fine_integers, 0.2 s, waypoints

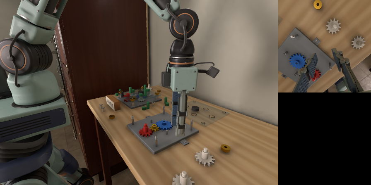R 371 -325 91, 0 0 -100, -58 -82 0, 46. Base. Camera 61 -583 332, 52 79 -32, 82 -56 -4
37132,-32454,9089,-29916,9464,53,4643,0,0,0

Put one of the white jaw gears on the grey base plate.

38996,-37850,8796,-29589,10512,-72,4645,-15,-15,0
